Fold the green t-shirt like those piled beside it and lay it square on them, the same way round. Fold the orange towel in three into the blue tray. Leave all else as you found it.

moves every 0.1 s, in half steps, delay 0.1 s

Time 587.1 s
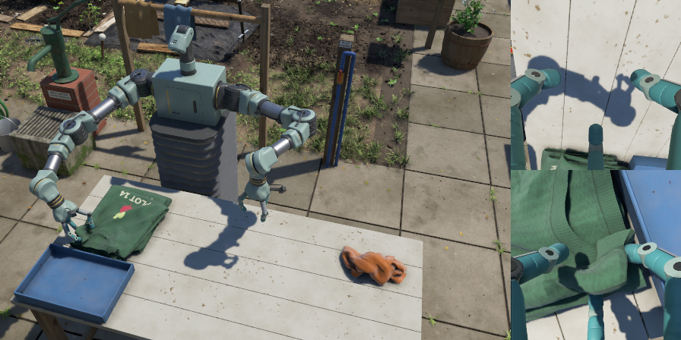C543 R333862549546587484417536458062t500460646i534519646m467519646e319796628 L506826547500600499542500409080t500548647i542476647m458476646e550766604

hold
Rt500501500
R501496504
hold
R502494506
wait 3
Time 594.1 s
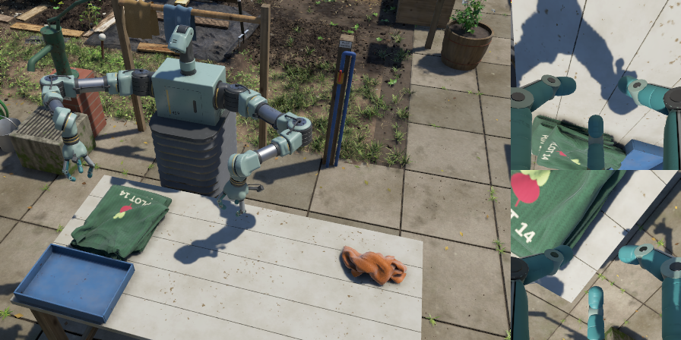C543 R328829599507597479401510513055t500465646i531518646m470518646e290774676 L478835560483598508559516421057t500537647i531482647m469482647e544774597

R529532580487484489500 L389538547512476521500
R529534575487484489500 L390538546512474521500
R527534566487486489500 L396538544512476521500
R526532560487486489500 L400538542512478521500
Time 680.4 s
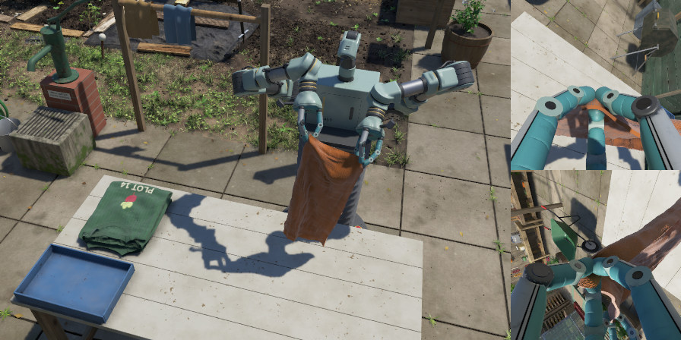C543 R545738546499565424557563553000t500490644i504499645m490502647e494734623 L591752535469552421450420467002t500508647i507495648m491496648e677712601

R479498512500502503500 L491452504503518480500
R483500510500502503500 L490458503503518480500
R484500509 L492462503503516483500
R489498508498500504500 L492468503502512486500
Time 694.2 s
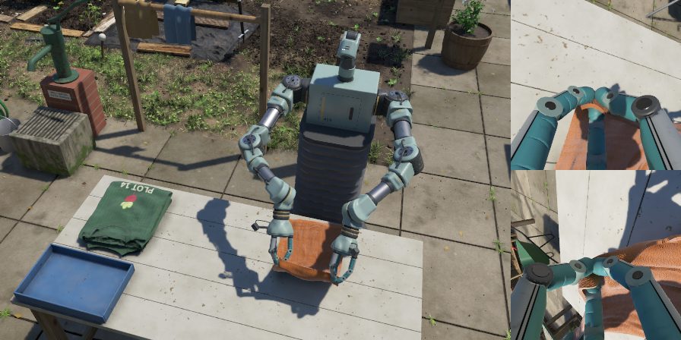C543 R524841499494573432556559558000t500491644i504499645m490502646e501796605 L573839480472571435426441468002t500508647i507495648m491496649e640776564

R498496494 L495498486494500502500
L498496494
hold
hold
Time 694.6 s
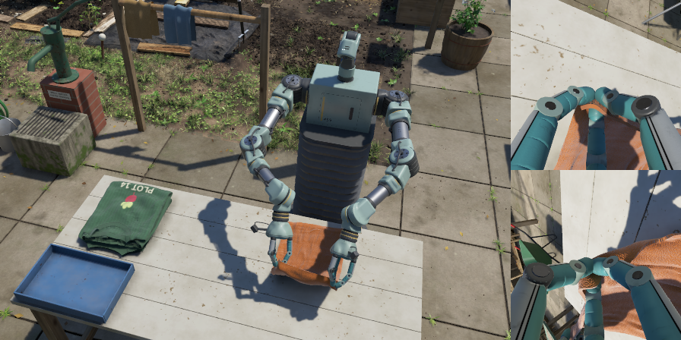C543 R523841497493572431556560557000t500491644i504499645m490502646e502797604 L572839476471568433426439470002t500508647i507495648m491496649e637779564

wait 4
L501496509
hold
L503496508
hold
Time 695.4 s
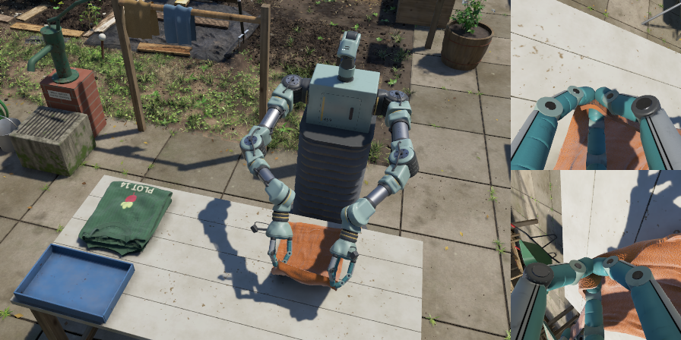C543 R523841497493572431556560557000t500491644i504499645m490502646e502797604 L571838476471568433426439470002t500508647i507495648m491496649e638779564

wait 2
R501498504 L501498509
R502500506500498500500 L505498514502500499500
R503504510502498499500 L507500524
R503506515 L510500532503500498500
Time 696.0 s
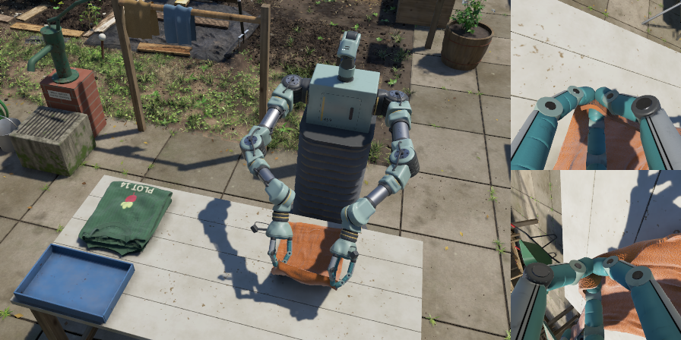C543 R523841497493572431556560557000t500491644i504499645m490502646e502797604 L572839477471568433426439470002t500508647i507495648m491496649e638779564

R503510518504500499500 L512504541506500498500
R505514521 L514504544508500497500
R506516523504500499500 L516508550508500497500e522486499
R507518524504500499500 L517508552508500497500e523482501
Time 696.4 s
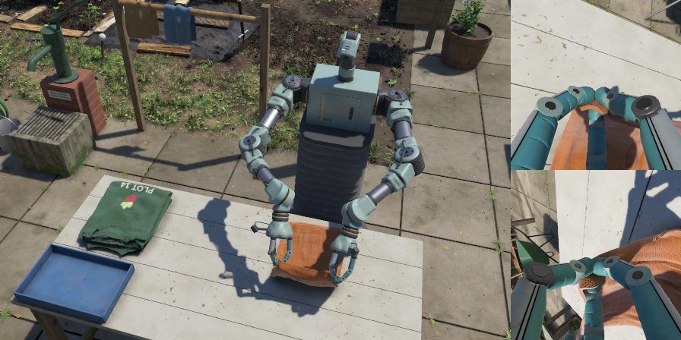C543 R524843500494574432556559559000t500491644i504499645m490502646e500798606 L574840483472571435425442468002t500508647i507495648m491496649e644775564

R506518525504500499500 L514510551508500497500
R506518525 L516512550
R507518527503500500500 L514514547505500497500
R505520528 L514518547
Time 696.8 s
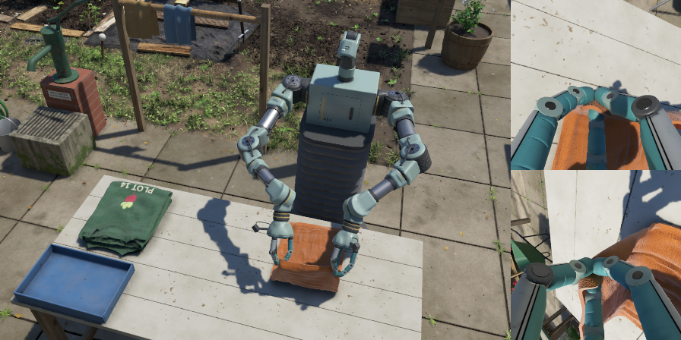C543 R525847503494575434556557560000t500491644i504499645m490502646e499800607 L576842491473574438425444466002t500508647i507495648m491496649e648772564

R508522531 L512522545503500498500
R509526533502500499500 L512528545504500499500
R510526535 L512534545
R508528536 L512538545
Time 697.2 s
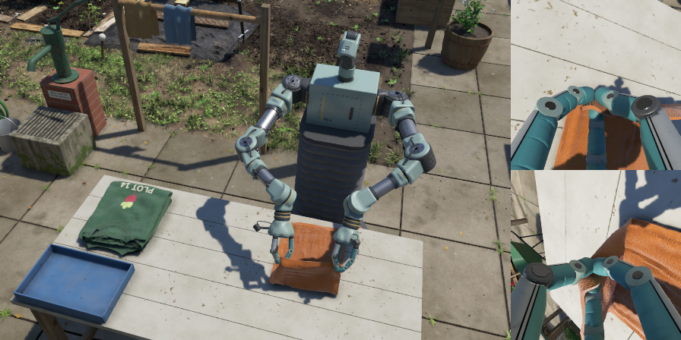C543 R526850507494576435556557561000t500491644i504499645m490502646e497802609 L578846497474575439424445465002t500508647i507495648m491496649e651772564

R509528537 L512540545502502499500
R509530537503500500500 L512540545
R509530537 L512540545502500499500
R509530537 L512540545502500499500
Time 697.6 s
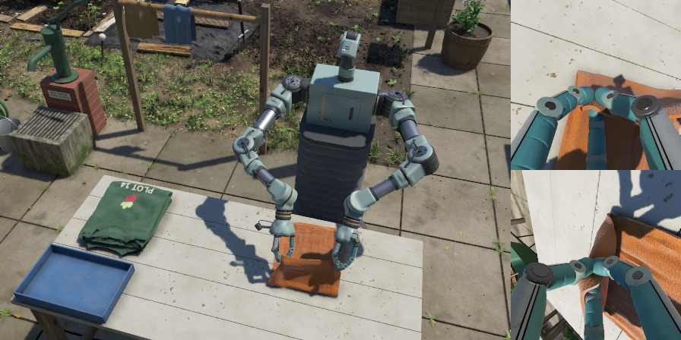C543 R528856513494576435556556561000t500491644i504499645m490502646e494805611 L580852504474576440424446465002t500507647i507495648m491496649e654775564

R509530537 L512538545
R509530540 L512540545e507522500
R509534540 L512542548
R511538544 L513542550
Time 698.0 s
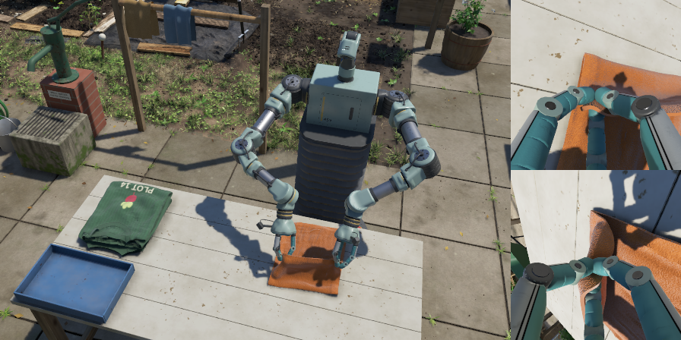C543 R529861519494577436556556561000t500491644i504499645m490502646e492808614 L582859511474576441423447464002t500507647i507495648m491496649e656779564

R511538544e490514514 L513542550
R510536542e489494505 L513542550
R509532537e489476498 L511538544
R509528533e493468493 L509534540e496518501
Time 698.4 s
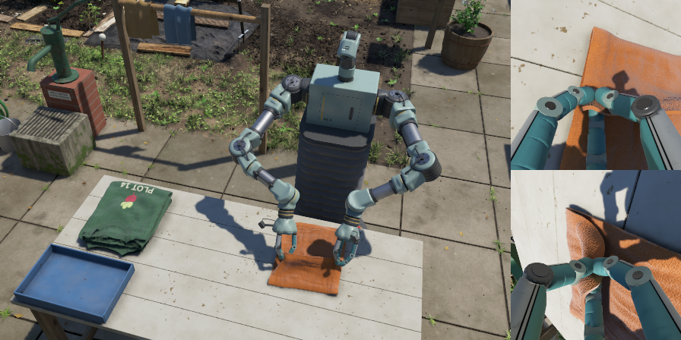C543 R531869526494577436556556561000t500491644i504499645m490502646e489810617 L585868519474576441423447464002t500508647i507495648m491496649e659785564

R507522527e497468490 L503526532e469480498
R505514521e500478493 L505516521e441444493
Re501488494 Le444444493
R500502507 L507500503
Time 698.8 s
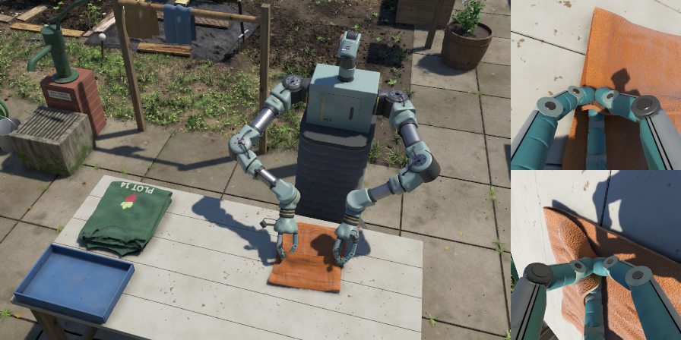C543 R533872530494576436556556561000t500491644i504499645m490502646e488806616 L586872524474576441423446465002t500507647i507495648m491496649e655782564

hold
hold
hold
hold
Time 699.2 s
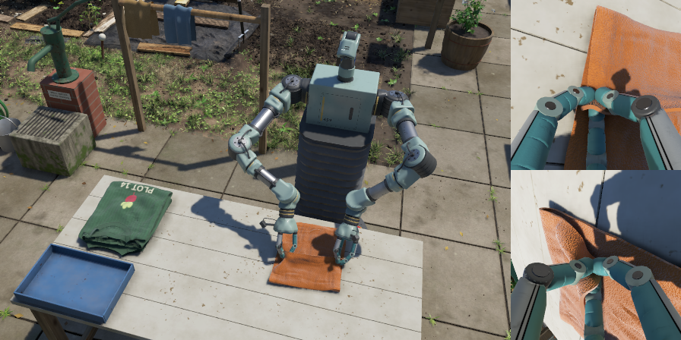C543 R532873531494577436556556562000t500491644i504499645m490502646e488805616 L586873524474576441423447464002t500508647i507495648m491496649e651778564

hold
hold
R501496502
L500498500
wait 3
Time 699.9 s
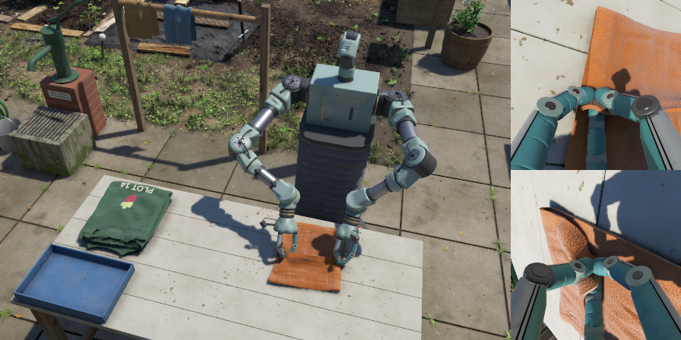C543 R533873531494577436556556562000t500491644i504499645m490502646e488805616 L586873524474576441423447464002t500507647i507495648m491496649e651778564

R502496506e503498498 L501496504
R503498510e500490497 L502496506e504510499
R506498515e503476490 L503498508e507512500
R507498517e502468489 L504498509502498499500e507512500
R507498517e507462483 Le500504497
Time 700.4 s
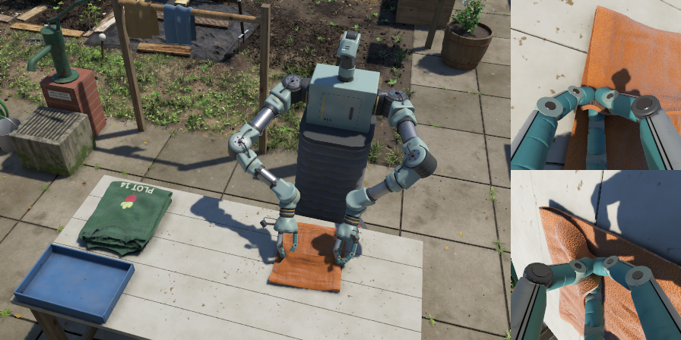C543 R533873532494577436556556562000t500491644i504499645m490502646e488803615 L586873524474577441423447464002t500507647i507495648m491496649e652778564

R506498515e507468485
Re504482492 L502498503
hold
hold
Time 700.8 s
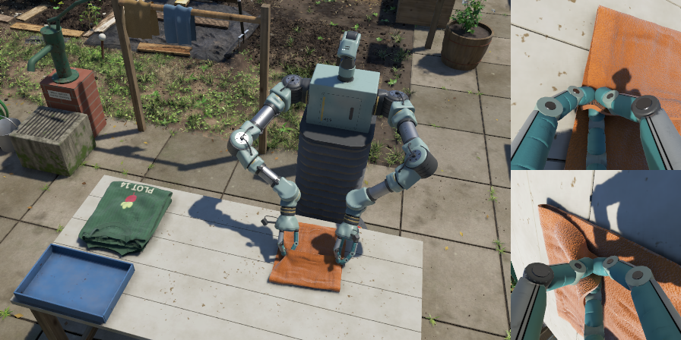C543 R534873534494577436556556561000t500491644i504499645m490502646e489798613 L587873525475577441423447463001t500507647i507495648m491496649e652778564

hold
R500498503t500522484i469485469m536483467 Lt500471479i465522464m539522462
Rt500507494i487496487m518493485 Lt500490491i483511484m520511483
R500496503t500488501i512510500m494507498 L501496504503500500500t500513499i508497497m494496496e507510500
R501496504503500500500t500481503i521515502m485512500 L501494504t500521500i518491499m485490498e512512499
R501494504504500499500t500479504i523517503m483513501 L501494504504500499500t500523502i521489501m483488500e512510499
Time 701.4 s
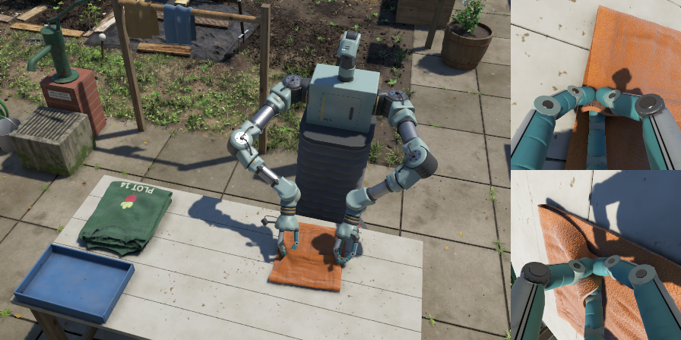C543 R534873534494577436556556562003t500489643i506501643m489504645e489798613 L587873525475577442423448463004t500510644i508495645m489496646e653779564

R501494504506500501500t500489502i515510502m488508502 L501494504506502498500t500513501i515491501m487491501e507508500
R501492504507500500500t500497501i505503501m496503501 L502494503508502497500t500503501i505497501m495497501e507506500
R501492504507500500500t500501500m500500501 L502492503508502497500
R499492506507500500500 L503492505508500497500t500498500
